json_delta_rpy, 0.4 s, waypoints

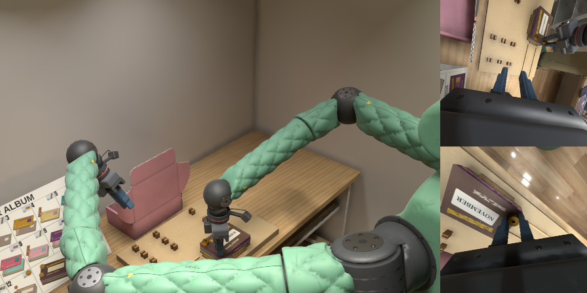R 631 266 902, 0 1 -100, -92 39 0, 22. L 808 487 1048, -28 -45 -85, -87 -27 42, 26. Camera -368 818 1942, 75 -42 -51, -50 -87 -2

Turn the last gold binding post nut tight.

{"right": {"position": {"x": 0.4, "y": -0.3, "z": -0.7}, "rotation": {"roll": -0.1, "pitch": 0.0, "yaw": -48.2}, "grip": 0.00}, "left": {"position": {"x": 0.1, "y": 0.4, "z": -0.1}}}
